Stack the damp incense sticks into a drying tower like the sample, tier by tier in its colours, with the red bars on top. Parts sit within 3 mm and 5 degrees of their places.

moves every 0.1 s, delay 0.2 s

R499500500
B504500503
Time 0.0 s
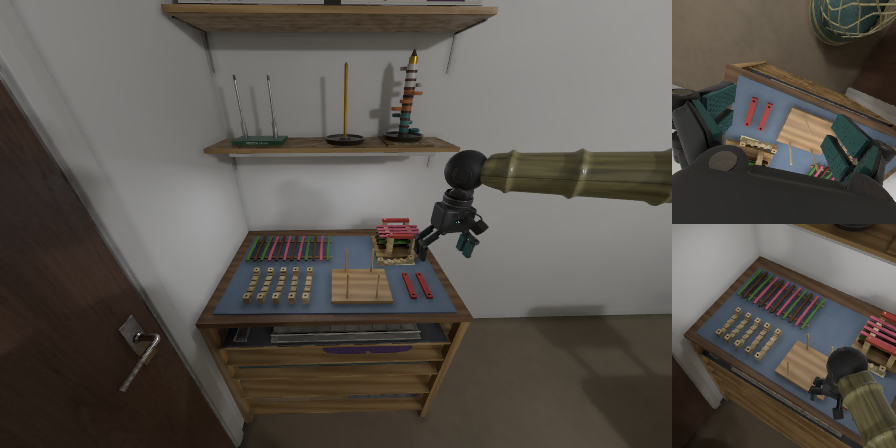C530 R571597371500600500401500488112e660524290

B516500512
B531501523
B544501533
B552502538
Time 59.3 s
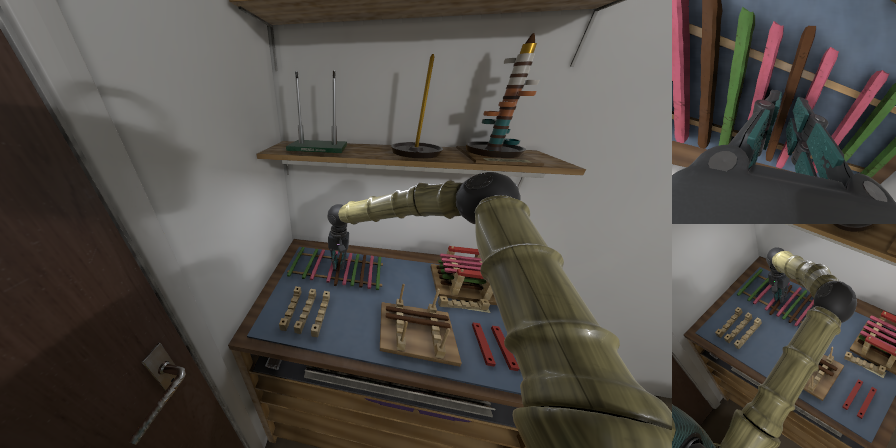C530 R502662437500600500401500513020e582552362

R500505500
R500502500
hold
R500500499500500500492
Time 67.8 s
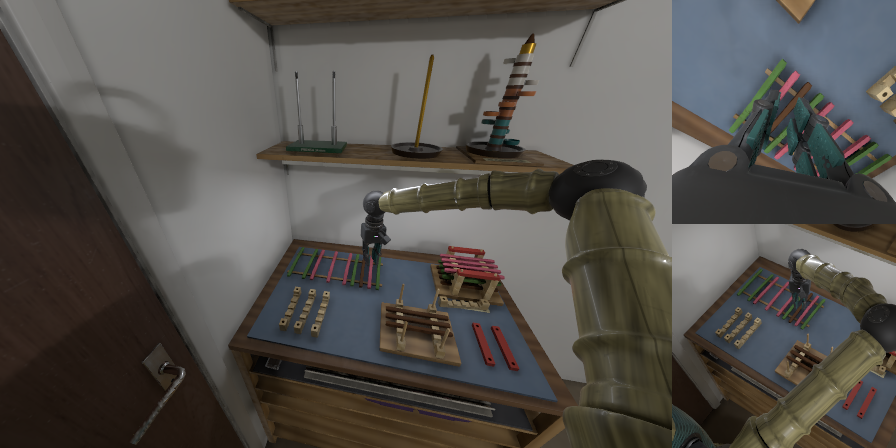C530 R532643423500600499401500484021e617541346

R495524510501518500500
R499517503501515500500
R501512499501510500500
R500508499
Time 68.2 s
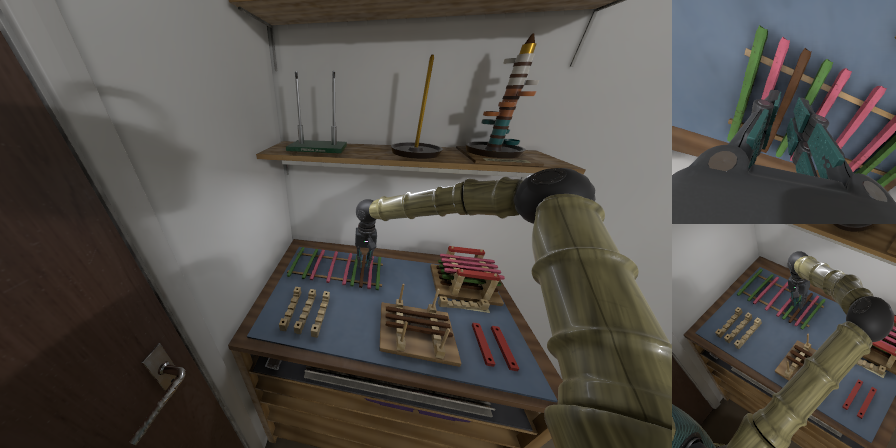C530 R528654430500600499401500512021e607547353

R500504500500501500500
hold
hold
R499499499
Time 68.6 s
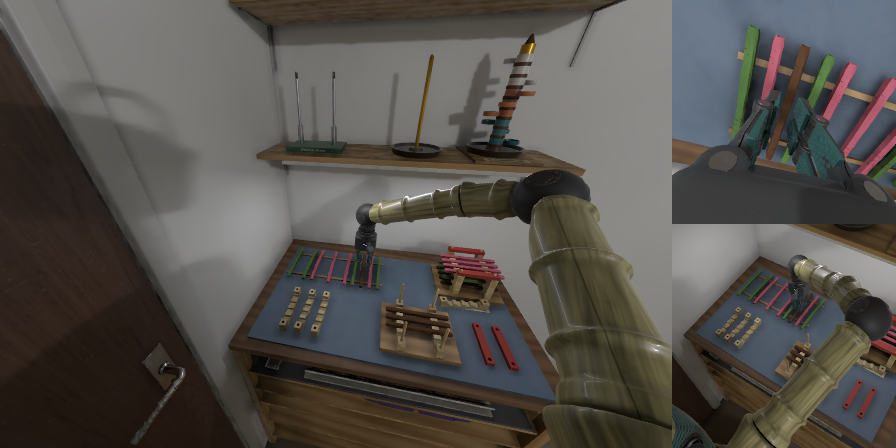C530 R528657430500600500402500518021e606547353

hold
hold
R499503505
R498508511
R499514513e493514507
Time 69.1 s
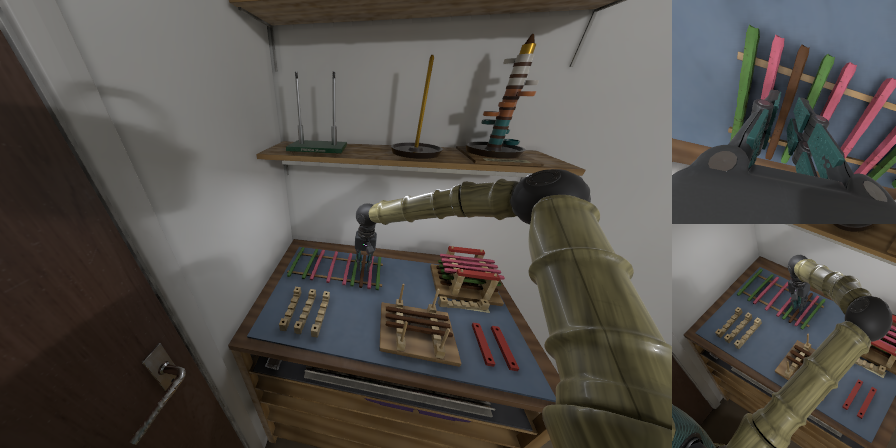C530 R528657430500600500402500518021e606547353

R501517511
R501516506
R500512502
R499508500
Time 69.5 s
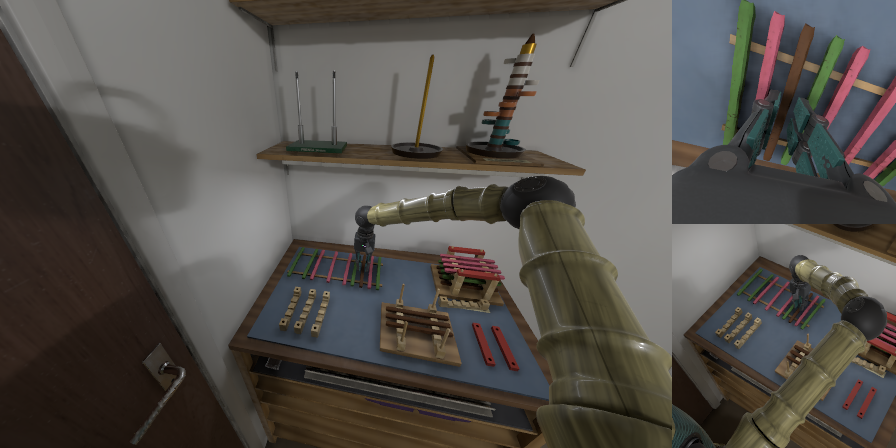C530 R528662435500600499402500518021e604552356

R499504500
R500502500
hold
R500500500500500500491
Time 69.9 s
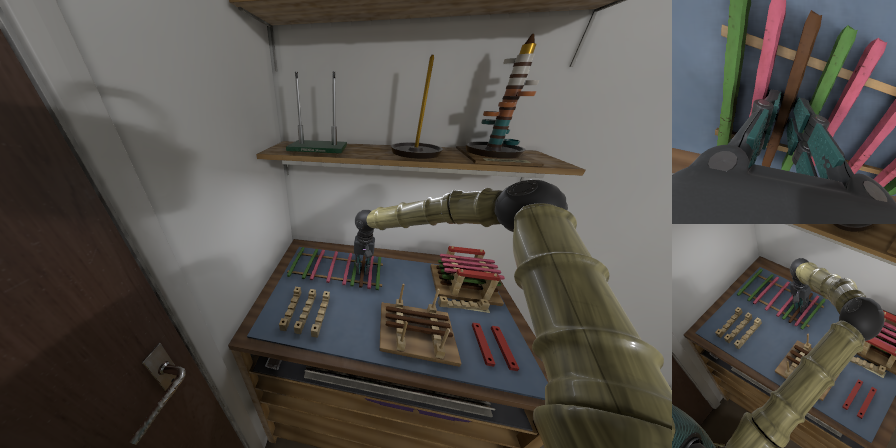C530 R528666435500600500402500518021e602554357

hold
hold
hold
hold
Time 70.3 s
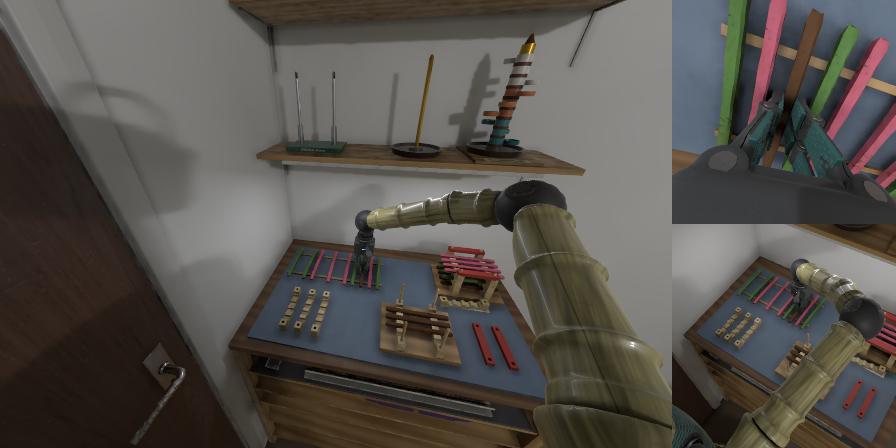C530 R528667435500600500402500518013e602554357

hold
R500489499
R500478499500499500500e504490496
R500463497501495500500e509484492
R501455494500489500500e512480489
R505451487500485500500e518477485
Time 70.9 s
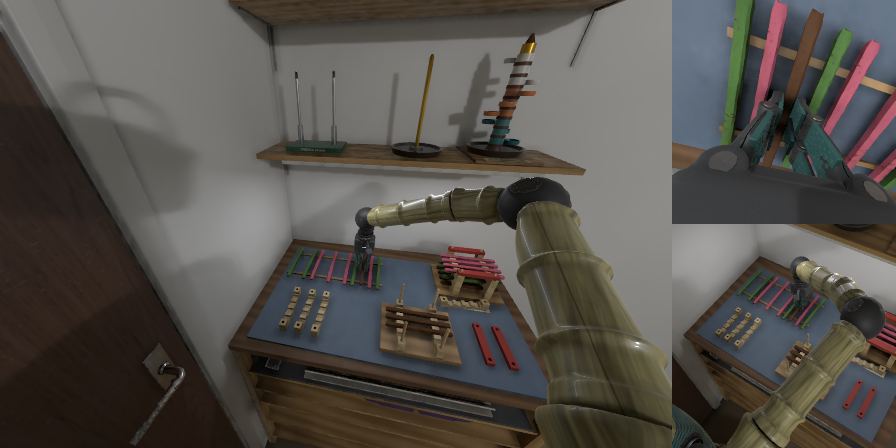C530 R528662435500600500402500518013e603552356

R508454479500482500500e524478481
R512460471499480500500e528480478
R515465465499480500500e531483476
R516472460499480500500e534487474
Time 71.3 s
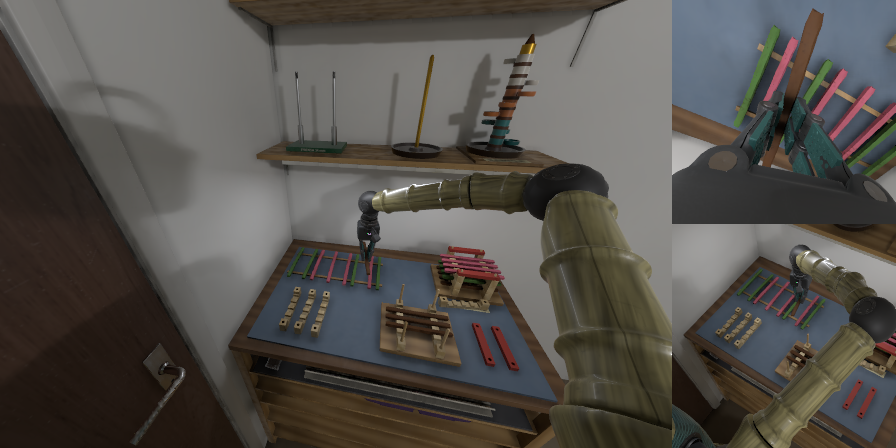C530 R530643430500600501400500497013e611543350

R517478456499480500500e535490473
R518482454499480500500e535493472
R519486453499481499500e535497471
R519490452499480499500e535501471
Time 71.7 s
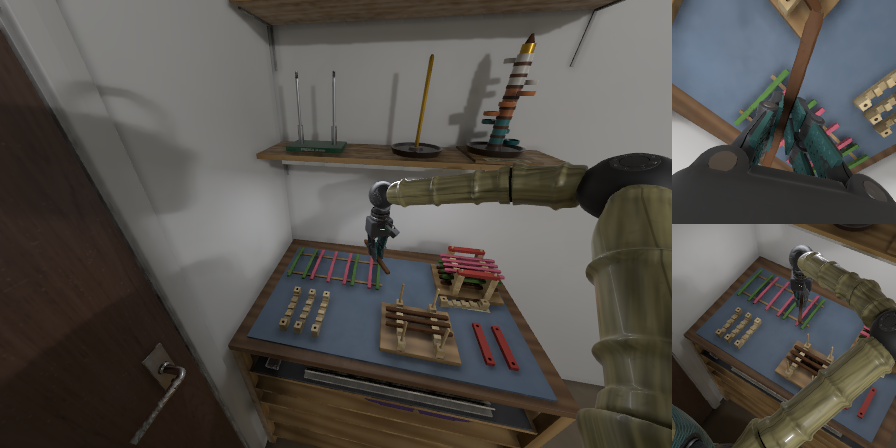C530 R537630414500600501405500468013e626536338

R519492452499480500500e535504470
R519495452499480500500e534506469
R519498452499480500500e533509469
R519499451499480500500e532512468
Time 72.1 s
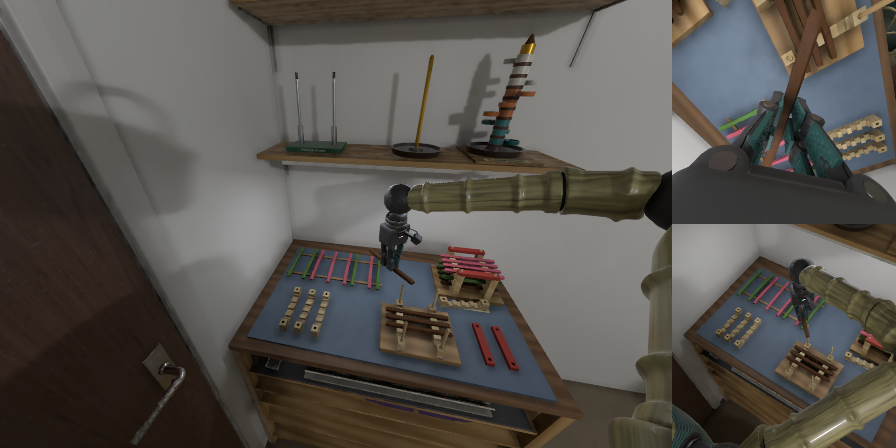C530 R546625394500600501419500442013e641536325

R520501451499481499500e531514468
R519503451499481499500e530516467
R519505453499480500500e529519466
R516507459498480500500e525521471
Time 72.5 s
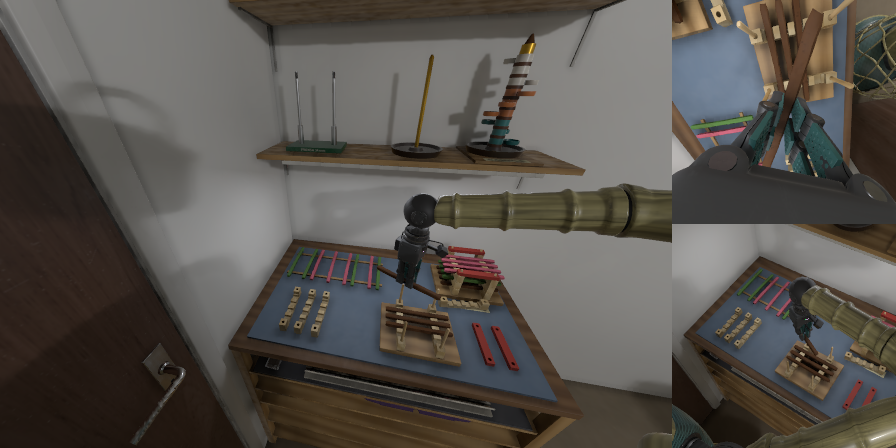C530 R554624373500600501439501421013e656541311

R513508466499481499500
R508511479499482499500
R503513490499484500500
R500511497499490500500
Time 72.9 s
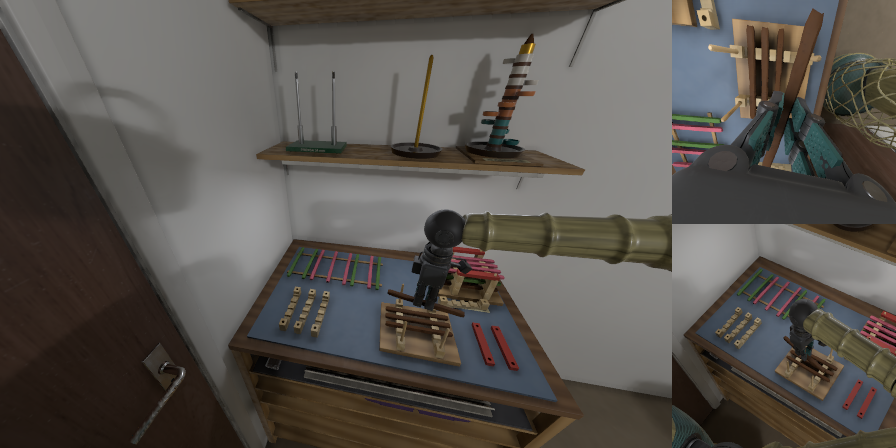C530 R562626356500600501465501406013e666549299

R500508499499496500500
hold
hold
hold
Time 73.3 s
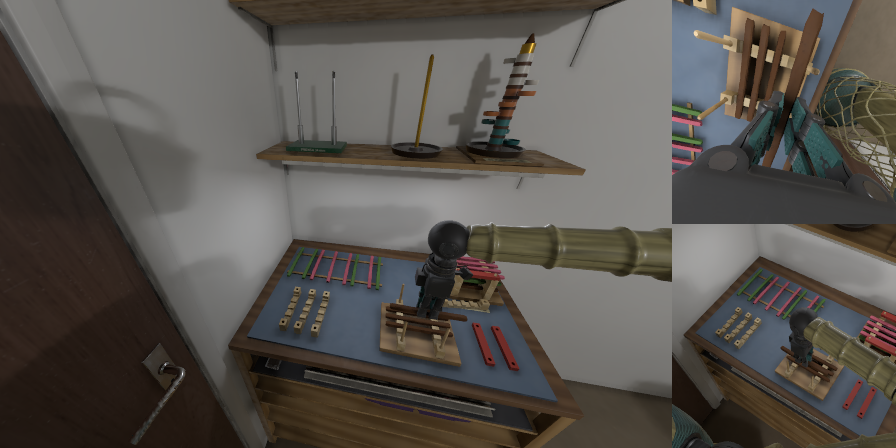C530 R563631353500600500480500402013e668551297

R499510500500499499500
R499522500
R500536501500499500500e499512508
R500545501e499515510
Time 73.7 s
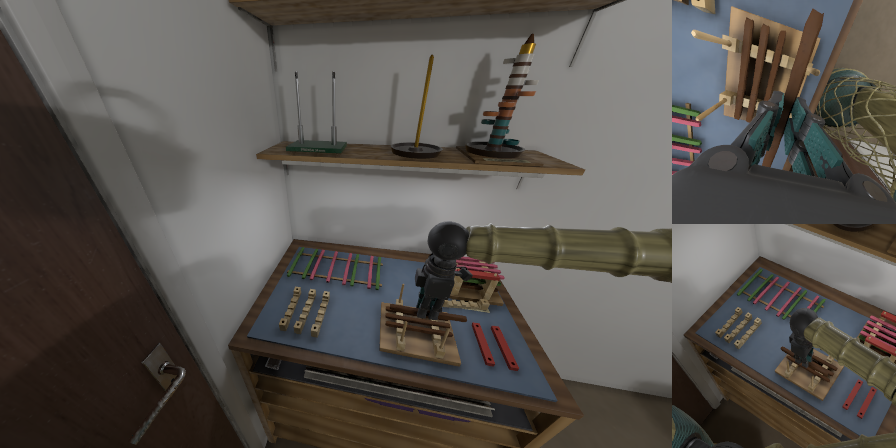C530 R563632353500600500480500402013e668551298

R500545500e498514511
R500540499
R499529499
R499519499
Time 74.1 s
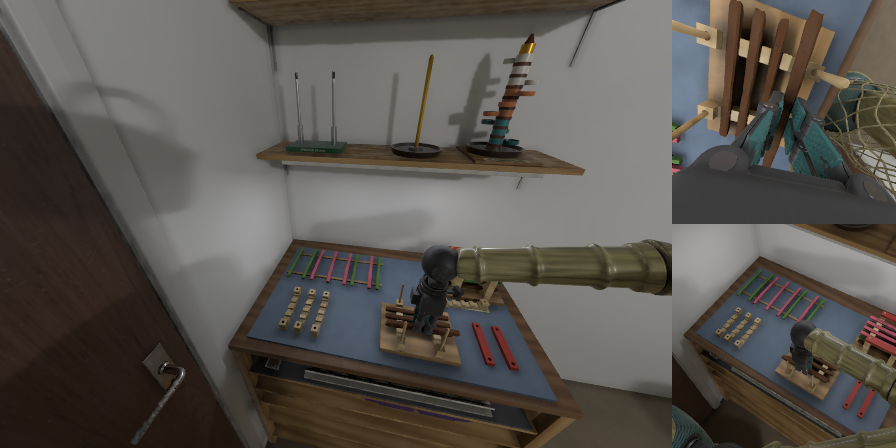C530 R563650354500600499481499402013e666557303

R500511500
R500507500
R500503500
hold
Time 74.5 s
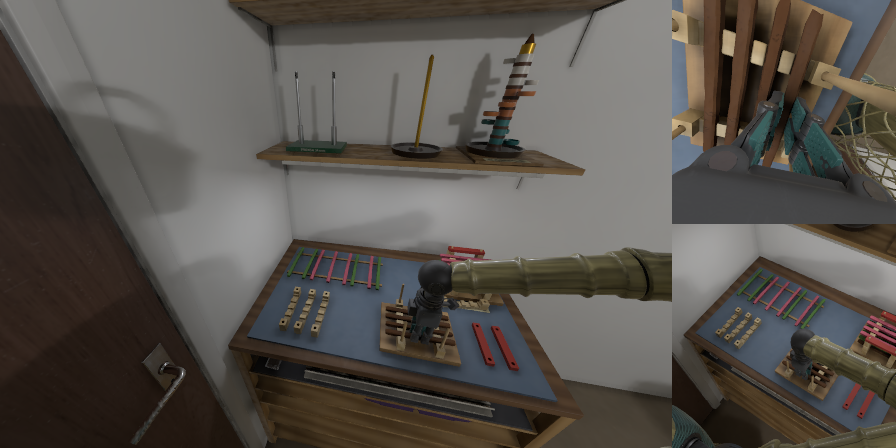C530 R563660353500600500481500402013e665559306

hold
R499500500
hold
hold
hold
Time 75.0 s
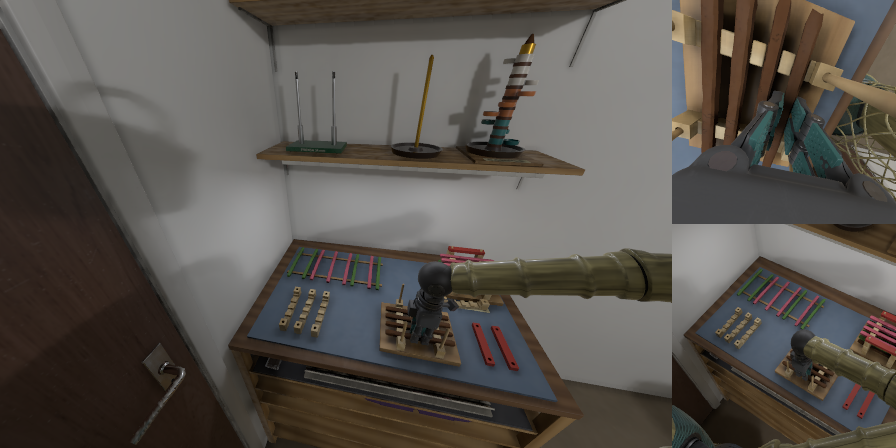C530 R563660353500600500481500402013e665559306

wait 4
R499500500500500500504
hold
hold
hold
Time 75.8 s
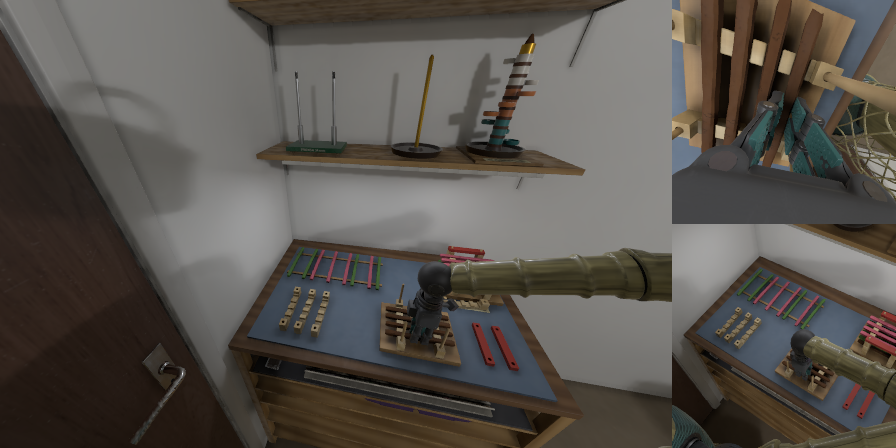C530 R563660353500600500481500402018e665559306

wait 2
R500490499
R500479499
R500464499500502500500
R499453499500505500515e505489486
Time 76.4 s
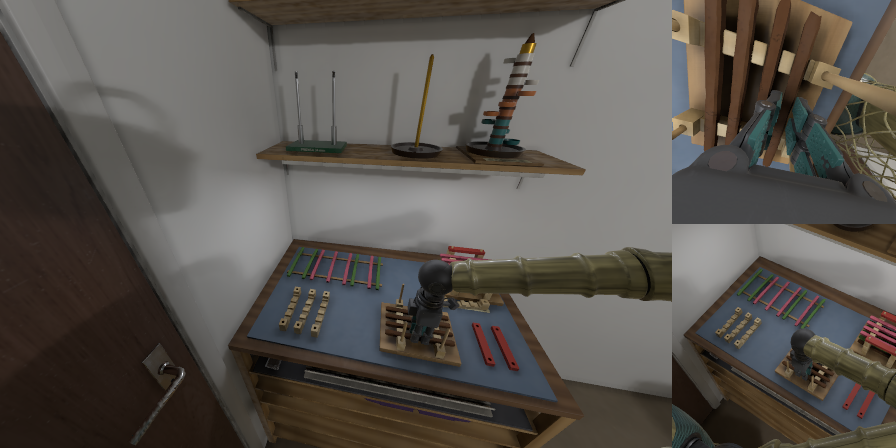C530 R563658353500600500481500402017e665558305

R497447500500510500500e505489487
R493449501500515500500
R478461507500518500500
R460476513500519499500
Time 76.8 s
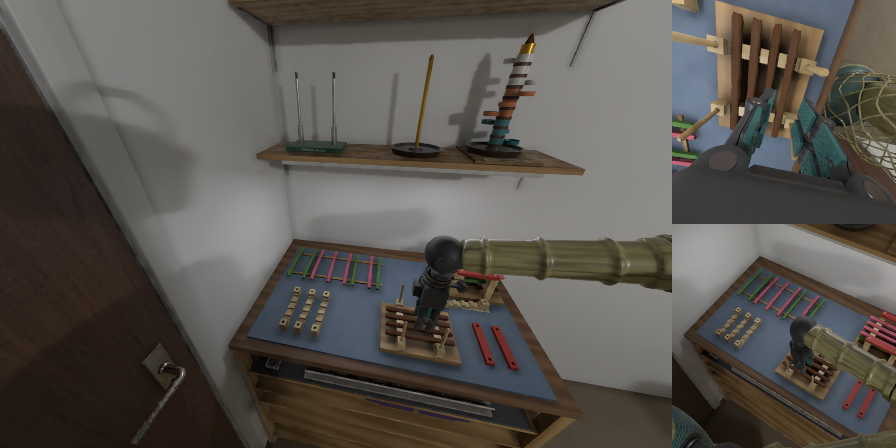C530 R562638353499600500471500404032e667554300

R448489517499519499500e458466547
R446496518499519500500e454472547
R448500516500519501500e453477543
R449502516501519501500e452480541
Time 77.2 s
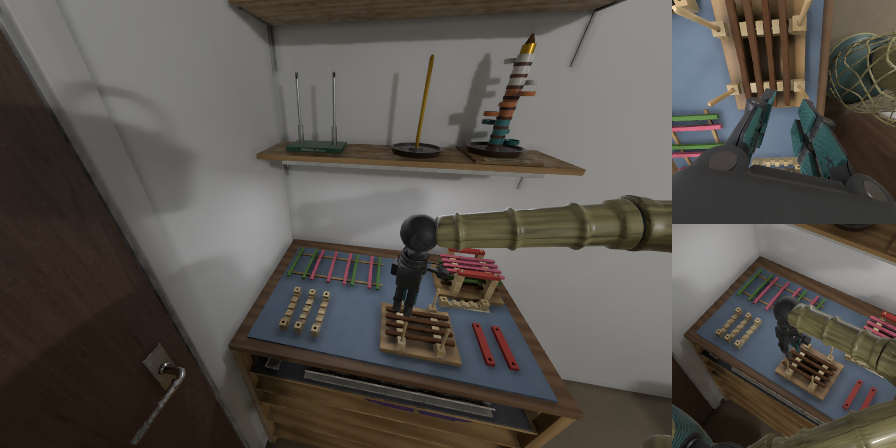C530 R546629358501600500446500416033e656541311

R449504517501519500500e451484538
R447506517500519500500e449487537
R447507516501519501500e449490533
R449507516501519501500e448493531
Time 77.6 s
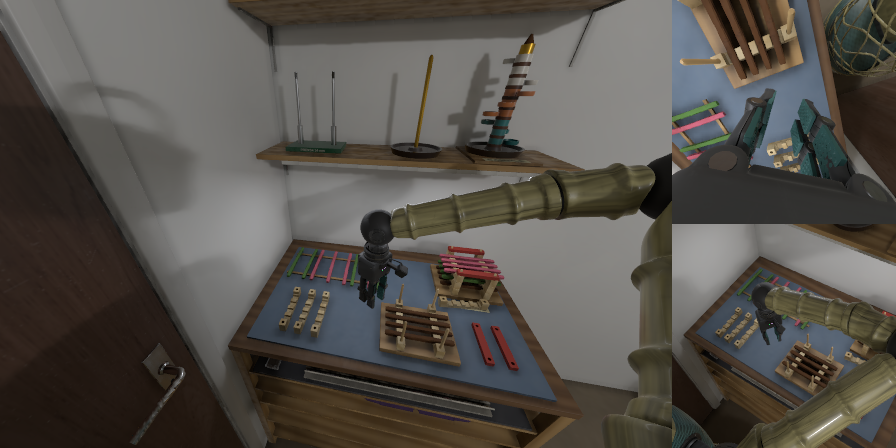C530 R523630365501600499424500435033e634532329

R449509516501519501500e448495529
R449510517501519501500e448498526
R448512517501519501500e448500524
R449512517501519501500e447503522
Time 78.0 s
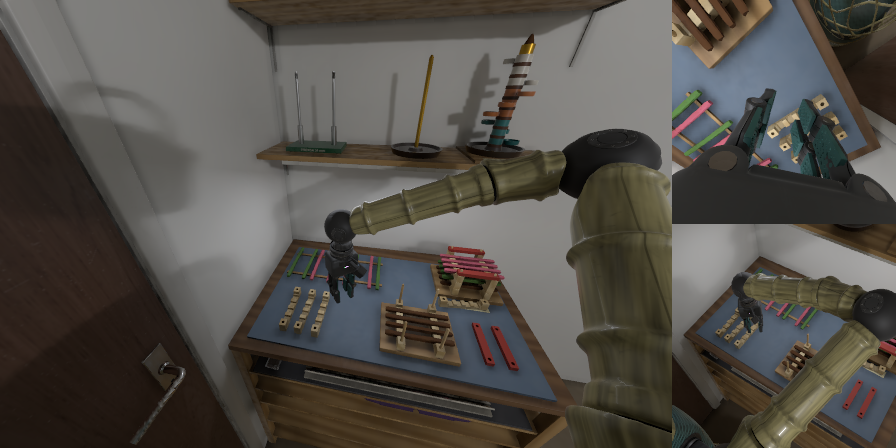C530 R501634372501600500409501459033e611528343

R450514517501519501500e448504520
R451515517501519501500e448506517
R452518516500518501500e449509515
R454521515501518501500e451512514
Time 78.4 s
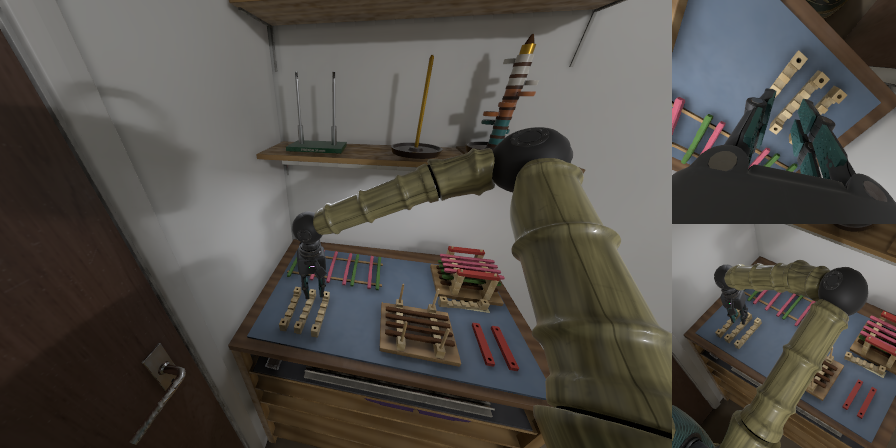C530 R479640379501600500401501486033e588529353

R463523513501516501500e459514512
R473523509501513501500e469514509
R486521505501508501500
R496516503
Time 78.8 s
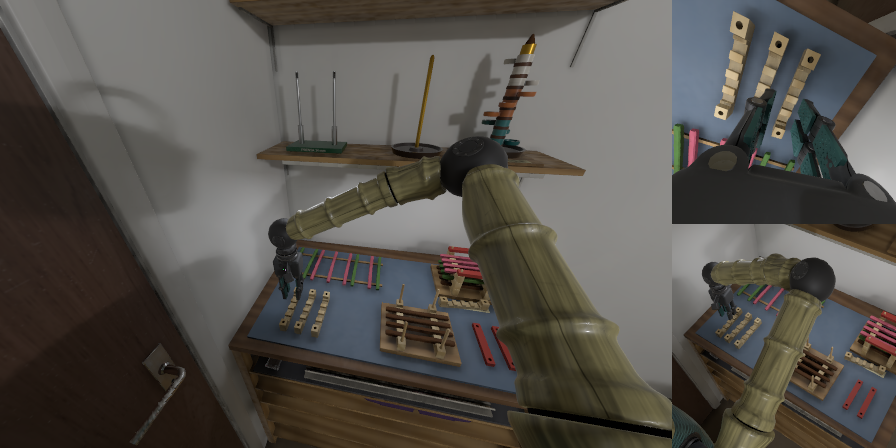C530 R461649384501600499401501511033e567533359

R500511501
R501508500500500500500
hold
hold
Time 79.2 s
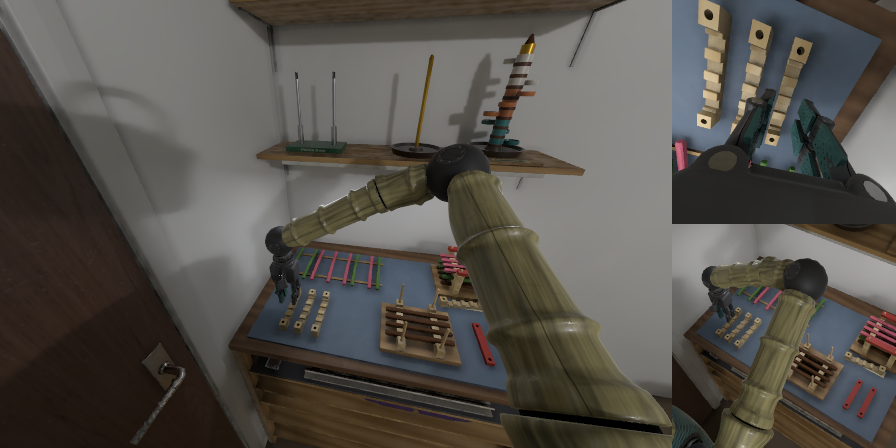C530 R458655385500600500401500516033e561537360

hold
hold
hold
hold
R500500500
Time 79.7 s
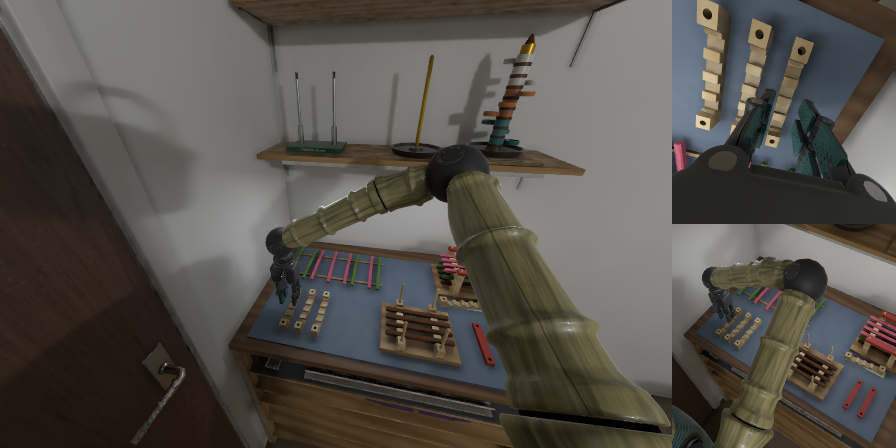C530 R459656385500600500401500516033e561537360

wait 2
R501507499500501500500
R501515499e498509503
R500521499e497514505
R500523500
R500520500
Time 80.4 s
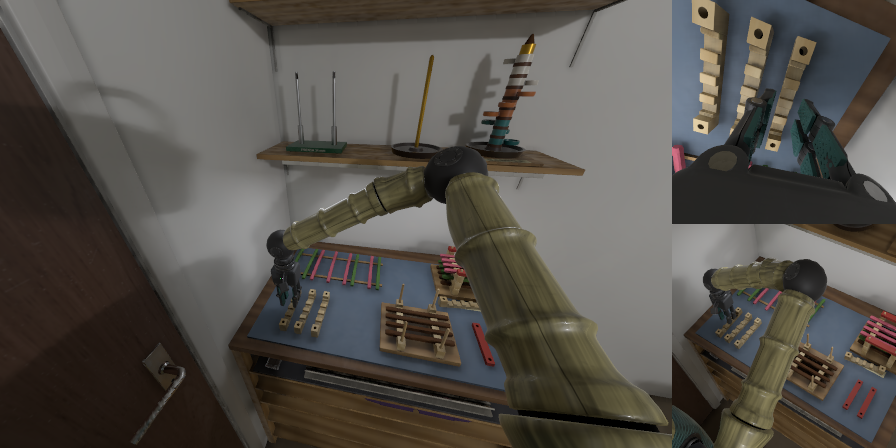C530 R459659385500600500401500517033e561539361

R500514500
R499508499
R499505499
R500503500
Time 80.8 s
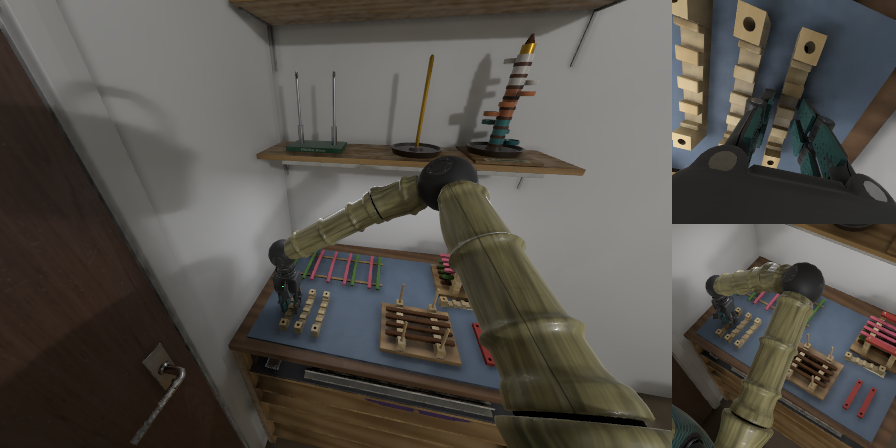C530 R459667385500600500401500517033e559543363

R500501500
hold
R500499500500500500486
hold
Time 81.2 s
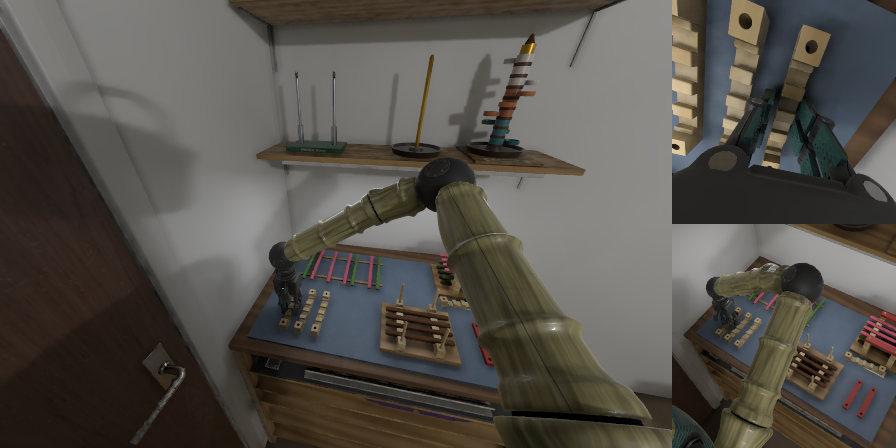C530 R459669385500600500401500517033e558544363

R500500500
hold
hold
R499500499500500500496
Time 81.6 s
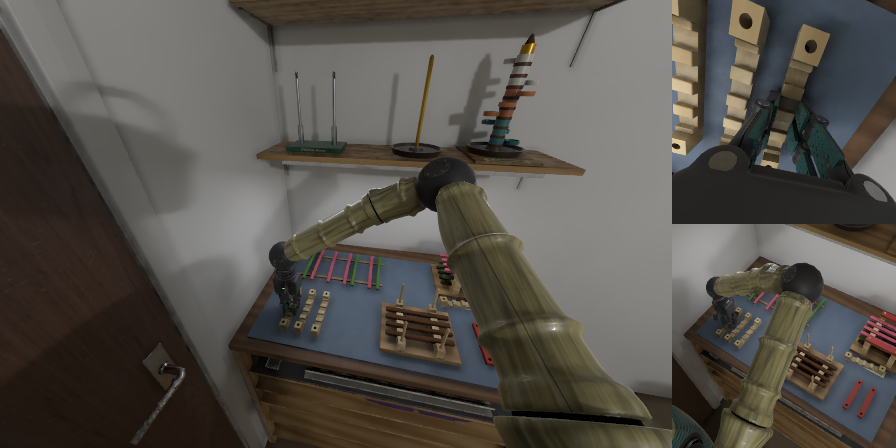C530 R459668385500600500401500517022e558544363

hold
R500500500
hold
R500499500
R501490499e505497499
R503479499e509489496
R510466498e517480492
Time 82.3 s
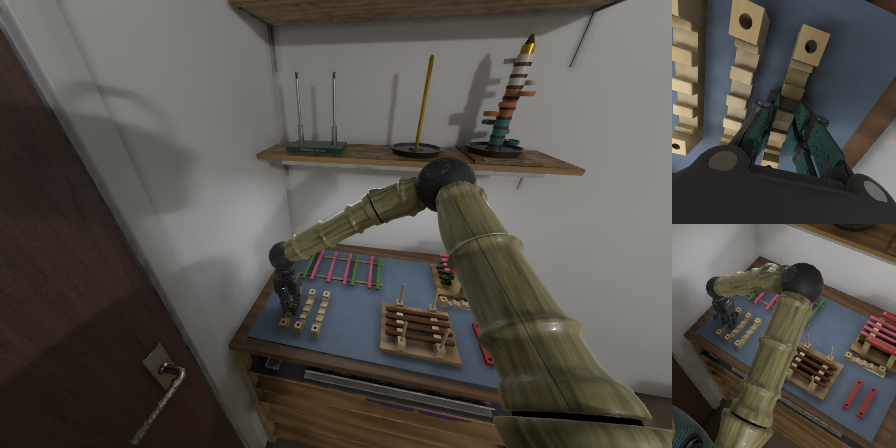C530 R459668385500600500401500517022e558544363

R519458496e527474489
R529457494e536472486
R536462492e541476485
R541468491e544479483
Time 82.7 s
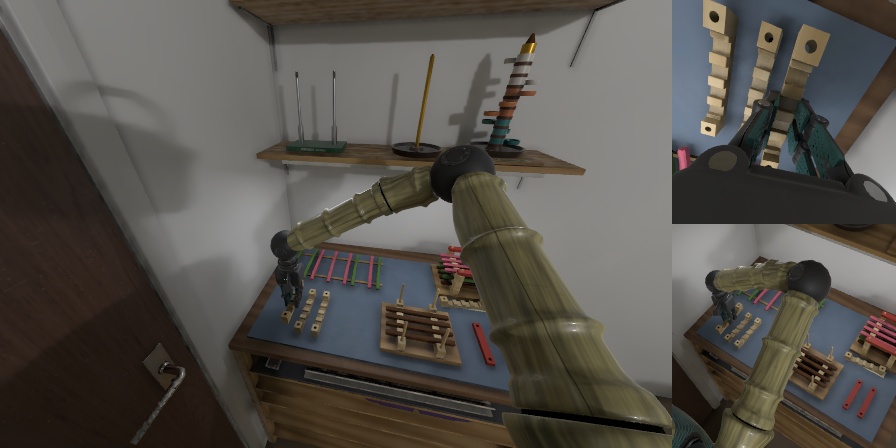C530 R464655384500600500401500517022e566536360

R545472491e547481481
R547477490500501500500e548485480
R549480490e550488478
R550483489e548492477
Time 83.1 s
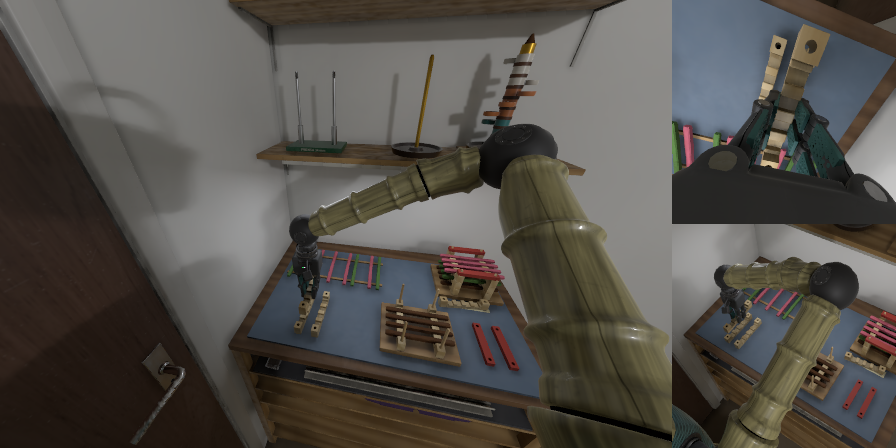C530 R480641381499600500401499517022e584527353

R550485489499500499500e548494476
R550487489e547497475
R552488489499501499500e548499472
R552491489e548502470
